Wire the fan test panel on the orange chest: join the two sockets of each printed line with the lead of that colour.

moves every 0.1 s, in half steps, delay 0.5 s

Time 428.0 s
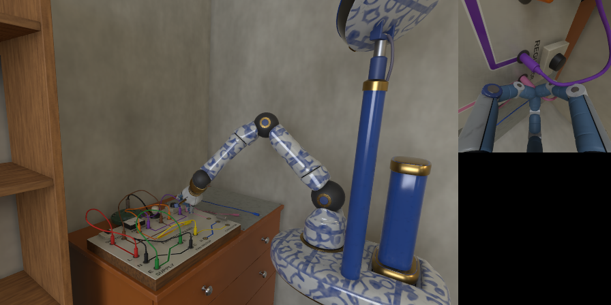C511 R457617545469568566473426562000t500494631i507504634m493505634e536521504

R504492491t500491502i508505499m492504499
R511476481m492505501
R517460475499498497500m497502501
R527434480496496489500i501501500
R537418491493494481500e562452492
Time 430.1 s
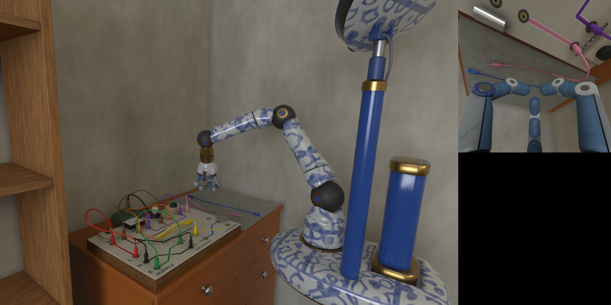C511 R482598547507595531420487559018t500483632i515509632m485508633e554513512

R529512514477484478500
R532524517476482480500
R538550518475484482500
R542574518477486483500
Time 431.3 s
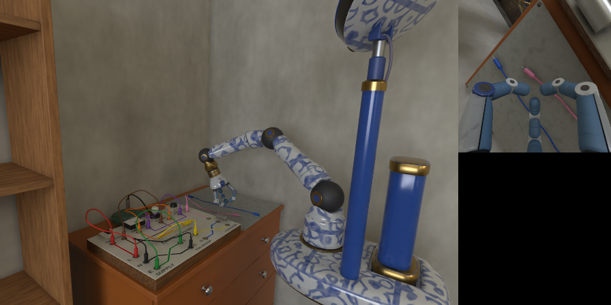C511 R505621556545589492413545520018t500483632i515509632m485508633e549536534

R512510499500504500500
R523524498500508500500
R528534498500510500500
R523538498500508500500
R513532500
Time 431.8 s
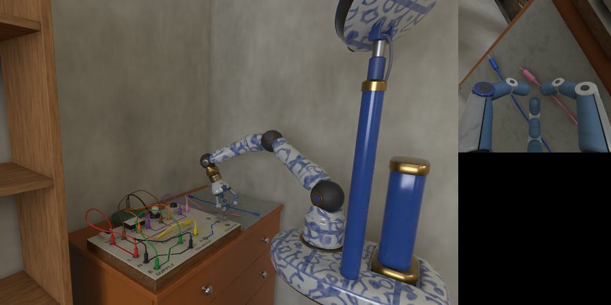C511 R507625557546588491413547518018t500483632i515509632m485508633e549540536

R504524500500502500500
R500514500
R500510500t500502501i499499501m502499500
Rt500503501i497498501m504499500
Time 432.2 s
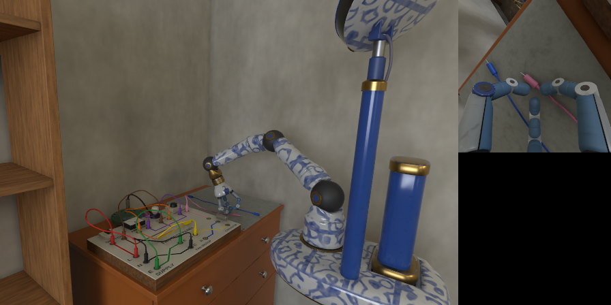C511 R511630557545588489414547522018t500483632i515509632m485509633e551540538

hold
Ri496498501m504498501
Rt500503502i496498501m504498501
Ri500501500m499500500
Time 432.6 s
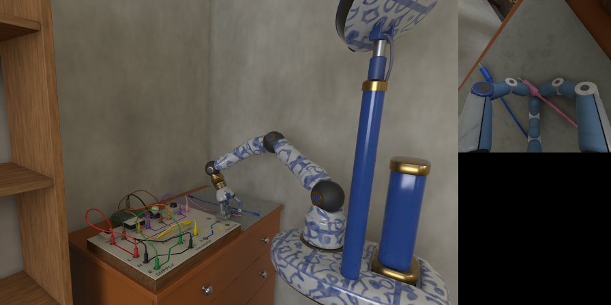C511 R513634556545588488415547524017t500483631i515508631m486507632e551541539

Rt500499501i498500499m502499499
Rt500501500i496498497m504498497
Rt500502500i495497497m505497497
Rt500503500i495498497
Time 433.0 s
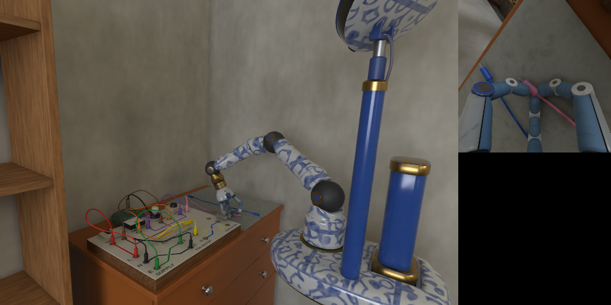C511 R513634556545588488415547524012t500483631i512506632m489506632e551541539

Ri494498496m506497496
Rt500504499i493497496m507497496
hold
Ri493497495m508497495
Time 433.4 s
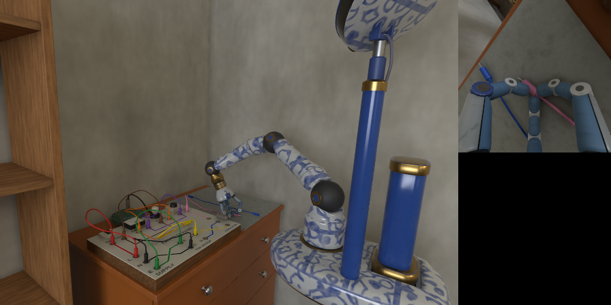C511 R513634557545588488415547524012t500482631i511505632m490505632e551542539

hold
hold
R498482499
R495456497504504502500
R485436489510512507500t500502501i493498496m506498496
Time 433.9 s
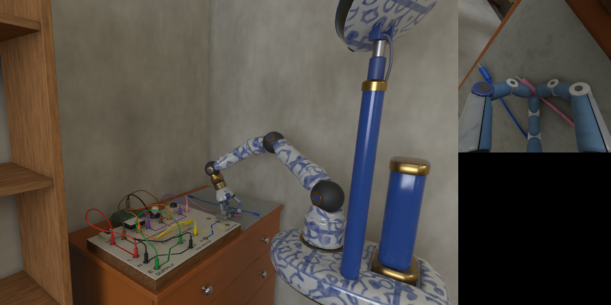C511 R513634556545588488415547524008t500485629i510504632m491504632e551542539

R475430482515520511500e517450477
R468428478516524512500m507497496e517450473
R467428480517526515500t500502500i493497496e514450467
R465432477517528515500i492497496e513452464
